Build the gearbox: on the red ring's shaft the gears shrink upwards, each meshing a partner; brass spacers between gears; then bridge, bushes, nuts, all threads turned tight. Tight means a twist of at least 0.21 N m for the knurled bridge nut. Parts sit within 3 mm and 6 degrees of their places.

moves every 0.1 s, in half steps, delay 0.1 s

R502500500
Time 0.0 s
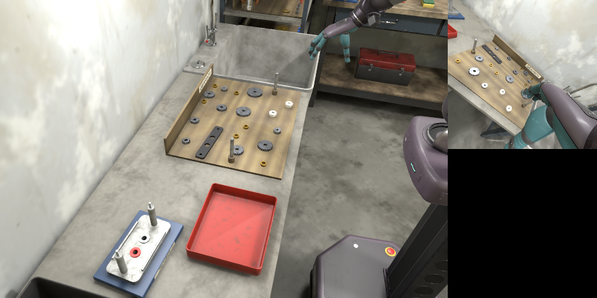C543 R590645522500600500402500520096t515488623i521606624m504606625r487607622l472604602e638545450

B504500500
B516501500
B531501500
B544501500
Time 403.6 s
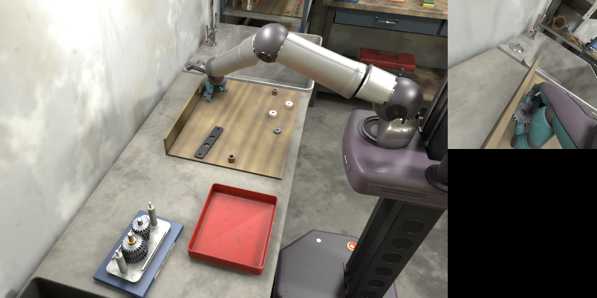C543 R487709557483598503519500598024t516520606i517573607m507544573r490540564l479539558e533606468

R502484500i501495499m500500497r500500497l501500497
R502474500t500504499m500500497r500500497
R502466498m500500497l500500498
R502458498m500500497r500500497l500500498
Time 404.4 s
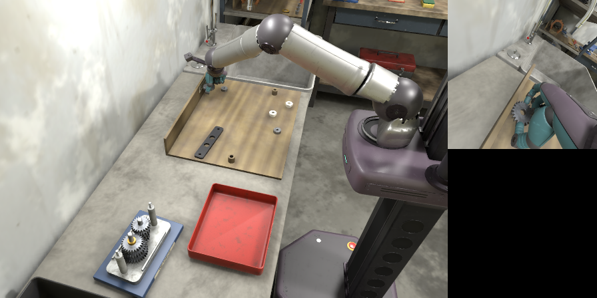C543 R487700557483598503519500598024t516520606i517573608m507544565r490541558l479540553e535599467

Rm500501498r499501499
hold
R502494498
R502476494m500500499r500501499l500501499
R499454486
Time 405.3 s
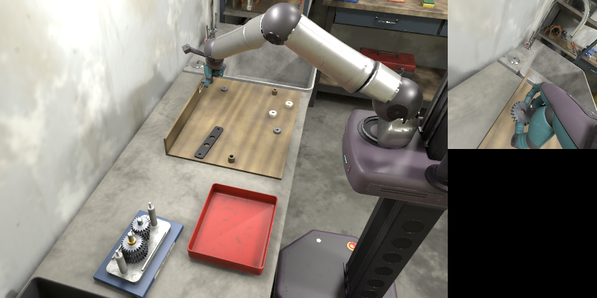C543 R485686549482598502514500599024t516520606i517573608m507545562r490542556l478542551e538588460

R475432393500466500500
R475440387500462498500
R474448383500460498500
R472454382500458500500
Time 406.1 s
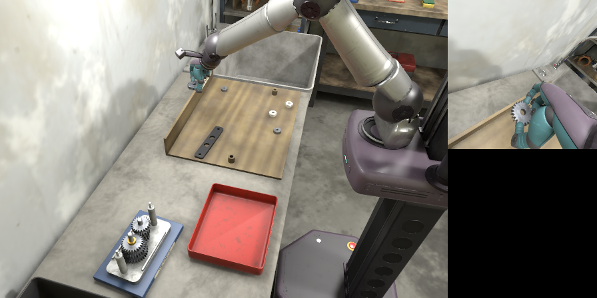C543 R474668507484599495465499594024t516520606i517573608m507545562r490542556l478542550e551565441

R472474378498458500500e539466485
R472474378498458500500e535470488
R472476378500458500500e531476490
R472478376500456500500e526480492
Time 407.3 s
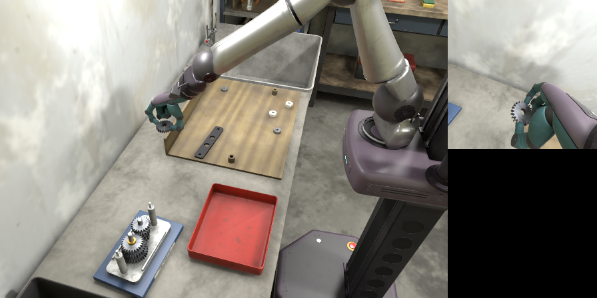C543 R458659438493599484408500539024t516520606i517573608m507545562r490542556l478542550e560557438

R470496374500456500500
R470498376498458500500
R472502376498458500500t501504499i500495498r500501500
R472504376498458500500
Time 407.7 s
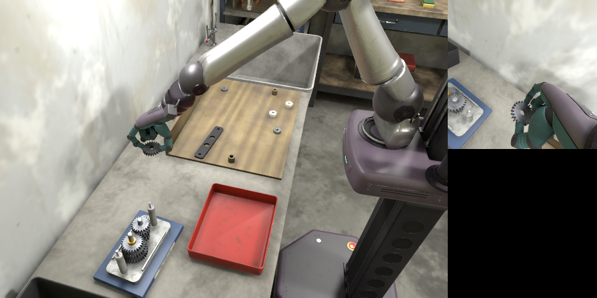C543 R452660414498599483401501513024t517520606i517573608m507545562r490542556l478542550e554562438

R472508376498456502500
R472512378498456502500
R472518384498460502500
R475522395498466500500
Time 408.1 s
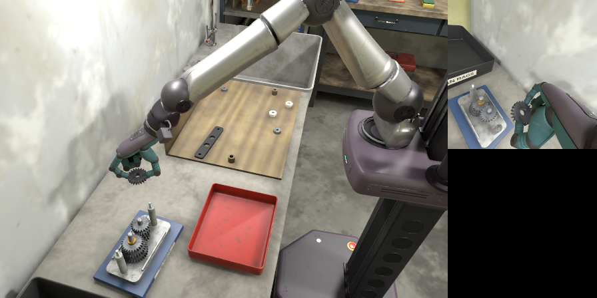C543 R447662392503599483401500485024t517520606i517573608m507545562r490543556l478542550e545571438

R480528413498476500500
R485530431500486500500
R493532452
R496530472500498502500
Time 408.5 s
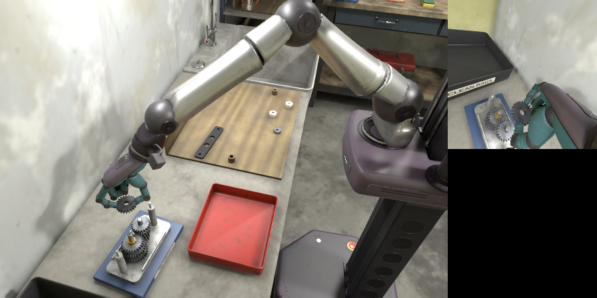C543 R443668378505599484403501474024t517520606i517573608m507545562r490543556l478542550e538580433

R499520490
hold
hold
hold
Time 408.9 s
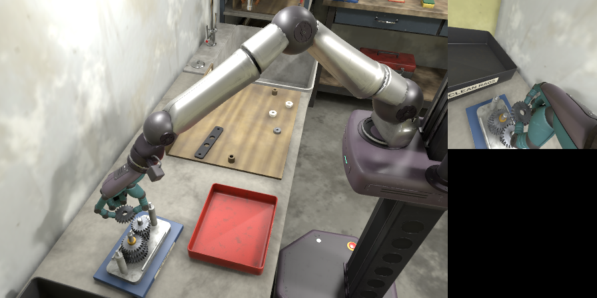C543 R443671376504599484403500474024t517520606i517573608m507545562r490543556l478542550e537581432

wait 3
R504496504
hold
hold
R502498502
hold
hold
R509518479
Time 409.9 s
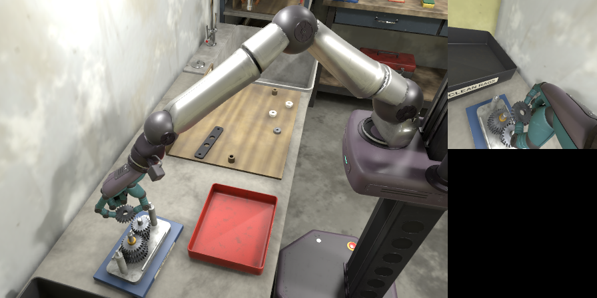C543 R443671376504599484403500474024t517520606i517573608m507545562r490543556l478542550e538581432

R513538461
R512544463e486526473
R507534482
R504522500
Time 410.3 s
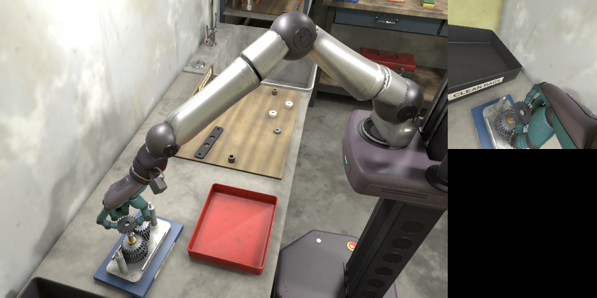C543 R444677371505599484403500474024t517520606i517573608m507545562r490543556l478542550e536584428

R504516502
R502514502
R502514500
R502512502
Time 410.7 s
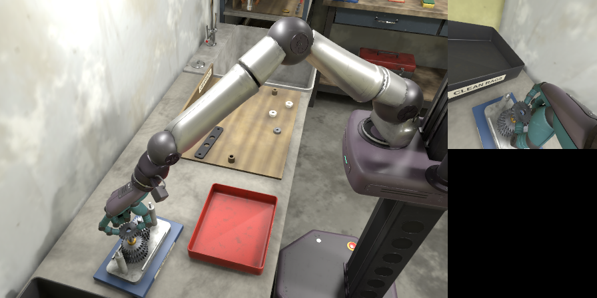C543 R445681371504599484403500474024t517520606i517573608m507545562r490543556l478542550e535586427

R502512502
R502518502
R502526502
R502526502
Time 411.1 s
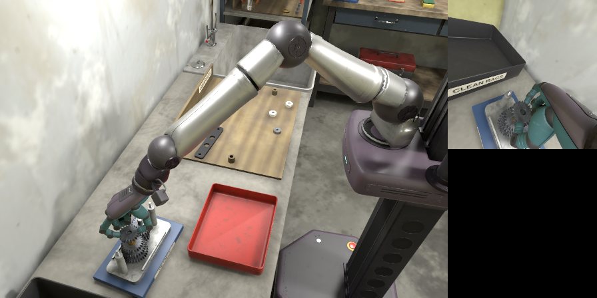C543 R444684371505599484403500474024t517520606i517573607m507545562r490543556l478542550e534588427

R504518502
R504510502
R504506502
hold
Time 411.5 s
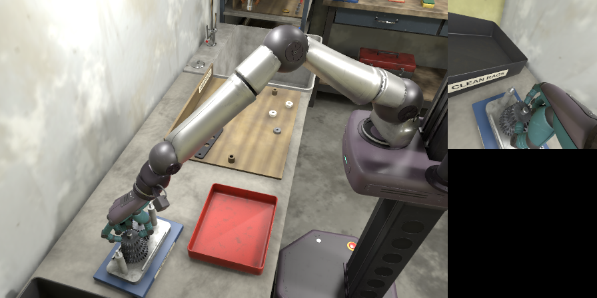C543 R445688371505599484403500474024t517520606i517573607m507545562r490543556l478542550e533589426

hold
hold
Rt499503499i500496499
R502496502t500501500i500499500
Rt500499500i500501500
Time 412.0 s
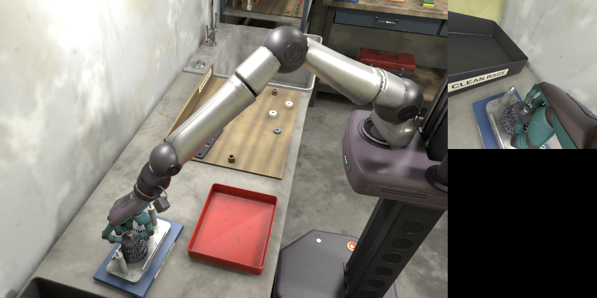C543 R445688371504599484403500474024t517520606i516573608m507545562r490543556l478542550e533590426

R502494502t499497500i500503500
R502480502t498496500i500503499
R502464502t500497500
R504444504i499502500m500499504r500498503l500499503
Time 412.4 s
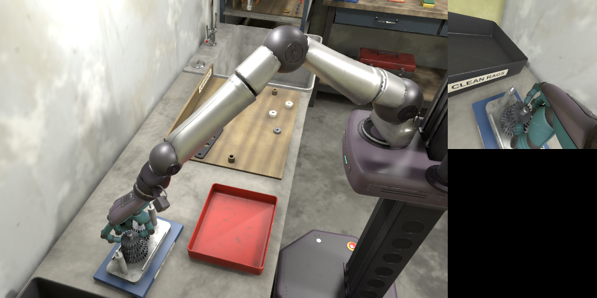C543 R445687371504599483403500474029t516517607i516576607m507545562r490543556l478542550e534588427

R507430514t500499500m500499506r500497504
R519434543500506500500i500501500m500500506r500498506l501498506
R533446578502512500500m500500506l501499503
R545468605504518500500m500500506
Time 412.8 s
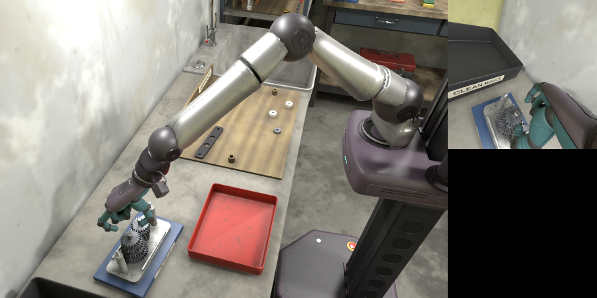C543 R446676375504599484403500476030t516516607i516578607m507544569r490540561l479540555e539579431

R550484617506520498500r500500502l500500502
R550498621506522498500r500500502
R550506623506522498500r500500502
R550510623506522500500r500500502l500500502
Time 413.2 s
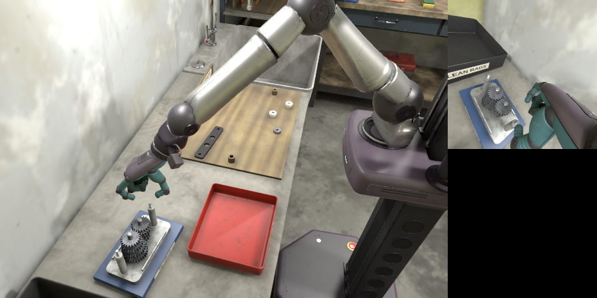C543 R454673396503599486401501489030t516516607i516578607m507544574r490540564l478539558e548568436

R552512623506522500500
R552516623506522500500
R550518621506522500500
R550522621506522500500
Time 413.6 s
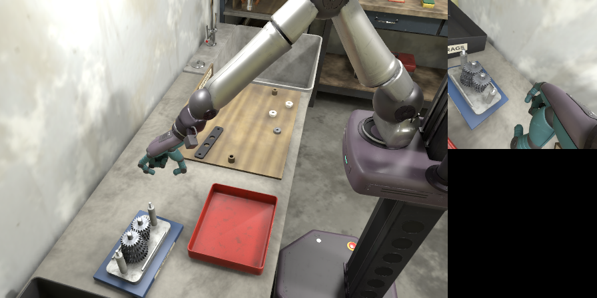C543 R463676418501599489400501503031t516516607i516578607m507544574r490540566l478539559e554562438

R550524621506522500500
R550526621506522498500
R550528621506522498500
R550530619506522500500
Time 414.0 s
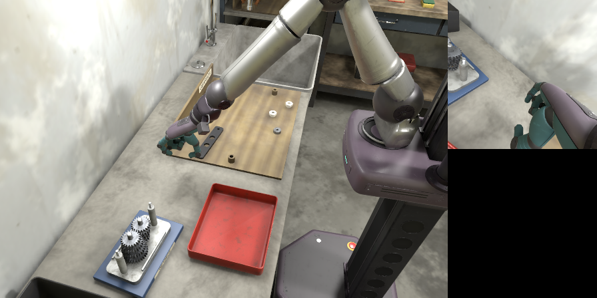C543 R472680440500600493401501516031t516516607i516578607m507544574r490540566l478539559e556561441

R550534619508522499500
R550536617508522499500
R548540615506522500500
R545542607506520500500
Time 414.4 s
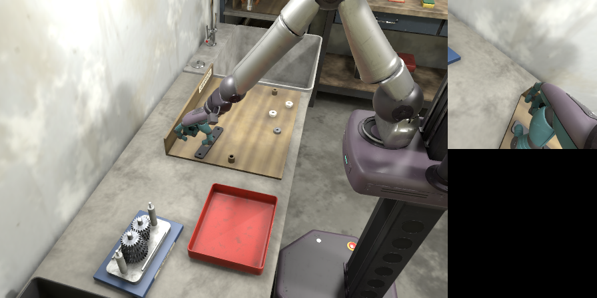C543 R480687462500600497405501530031t516516607i516578607m507544574r490540566l478539559e554562444

R540546598504518500500e473528518
R533544582504514500500e471532516
R528544564502510500500e471532520
R521542545502506500500e473530520
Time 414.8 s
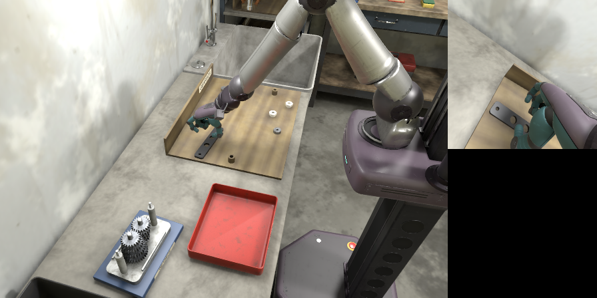C543 R487695479500600499408500540031t516516607i516578607m507544574r490540566l478539559e550567449

R514536529e477528516
R507524514
hold
hold
